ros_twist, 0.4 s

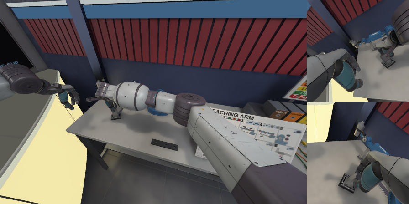R 751 342 948, -1 -3 -100, 96 28 -1, 19, tips 21 38 153, 29 77 154, 6 78 154. L 620 500 1092, 0 -1 -100, -98 -18 0, 28, tips 21 -34 153, 30 -83 154, 5 -82 154. Base. Head 3 39. Camera 186 5 1484, 78 4 -63, 5 -100 0

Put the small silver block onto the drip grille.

right_twist: {linear: {x: -0.002, y: 0.001, z: -0.010}, angular: {x: 0.00, y: 0.00, z: 0.00}}
right_gripper: {position: 0.005}
right_thumb: {thumb_x: 0.000, thumb_y: 0.000, thumb_z: 0.000}
right_index: {index_x: 0.000, index_y: 0.000, index_z: 0.000}
right_middle: {middle_x: 0.000, middle_y: 0.000, middle_z: 0.000}
left_twist: {linear: {x: 0.000, y: 0.000, z: 0.000}, angular: {x: 0.00, y: 0.00, z: 0.00}}
left_gripper: {position: 0.028}
left_thumb: {thumb_x: 0.000, thumb_y: 0.000, thumb_z: 0.000}
left_index: {index_x: 0.000, index_y: 0.000, index_z: 0.000}
left_middle: {middle_x: 0.000, middle_y: 0.000, middle_z: 0.000}
cmd_vel: {linear: {x: 0.000, y: 0.000}, angular: {z: 0.000}}
head: {pan: 0.00, tilt: 0.00}
